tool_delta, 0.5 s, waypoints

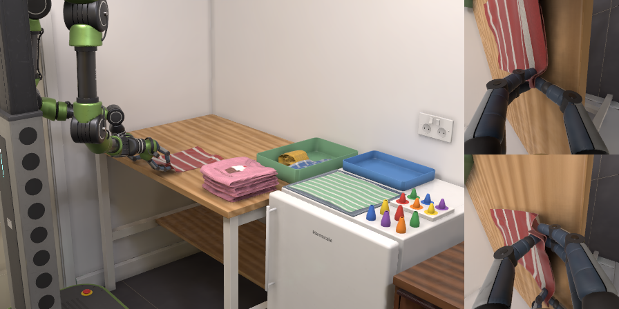R -268 925 2515, 57 74 34, -59 67 -45, 0, tips 0 -6 145, 12 2 147, -12 4 147. L -374 934 2649, 69 67 30, -61 75 -26, 0, tips 0 -6 141, 12 -16 147, -12 -23 145. Base. Camera 956, 0 33 94, 100 0 0

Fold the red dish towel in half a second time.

R501500496500500500509t500489500i500513500m500511500 L501498496500500500513t500523504i500500499m500507502 B500500500
